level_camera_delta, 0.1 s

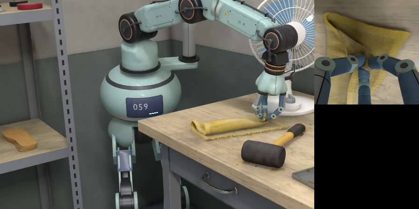R 307 498 1509, -12 97 20, 3 21 -98, 4, tips 0 -11 143, 5 7 142, -12 2 142. Camera 1337, -1 28 96, 100 5 0

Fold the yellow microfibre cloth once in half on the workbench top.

R501501500501494499519t500523485i476482476m532487475
